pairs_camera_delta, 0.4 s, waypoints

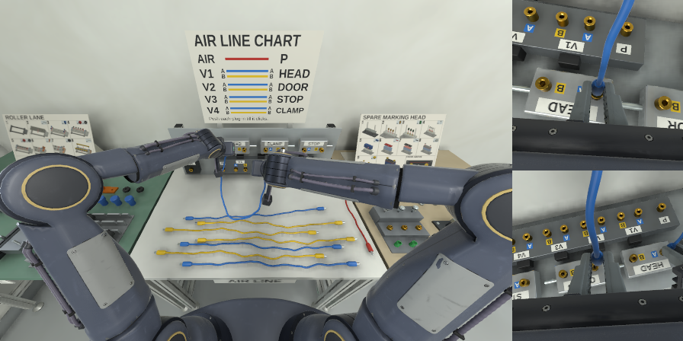R 32 -4 617, -10 -1 99, -99 -11 -10, 14. L -129 -74 722, 7 1 100, -100 5 7, 14. Base. Camera 626, 0 -74 -67

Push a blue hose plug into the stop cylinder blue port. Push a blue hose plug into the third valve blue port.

R: position x=+69 y=+0 z=-1 grip=-14 | L: position x=+30 y=+26 z=-29 grip=-14 | base forward=+0 left=+0 turn_left=+0.0
